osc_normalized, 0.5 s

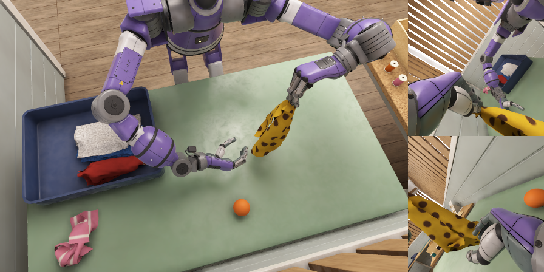R 482 23 124, -57 81 -15, 82 55 -13, 34, tips 15 22 124, 21 71 125, 4 71 125, -13 72 122. L 470 147 392, 32 -39 -87, 15 92 -36, 0, tips 14 -44 124, 23 -51 126, 3 -48 126, -12 -47 121. Base. Camera 766 -184 1040, -36 10 -93, 25 97 1

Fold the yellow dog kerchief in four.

[-0.054, 0.034, -0.017, 0.009, 0.417, -0.274, 0.29, 0.000, 0.000, 0.000, 0.000, 0.000, 0.000, 0.000, 0.000, 0.000, 0.000, 0.000, 0.000, 0.000, 0.000, 0.000, 0.000, 0.000, 0.000, 1.00, 0.000, 0.000, 0.000, 0.000, 0.000, 0.000, 0.000, 0.000, 0.000, 0.000, 0.000, 0.000, 0.000, 0.000, 0.000]
